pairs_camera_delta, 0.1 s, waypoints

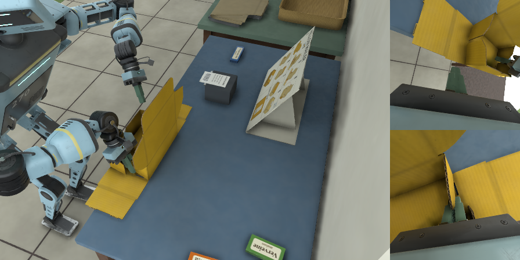R -217 135 1187, 35 78 52, -50 63 -59, 4. L -216 -122 1381, 30 94 14, -33 24 -91, 0. Base. Camera 1755, -1 -68 -73

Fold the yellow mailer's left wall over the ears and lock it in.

R: position x=+0 y=+10 z=+10 rotation rx=+0.0 ry=-0.1 rz=-0.1 grip=-1 | L: position x=+18 y=+47 z=+75 rotation rx=-12.7 ry=-3.5 rz=+0.2 grip=+1 | base forward=+0 left=+0 turn_left=+0.0
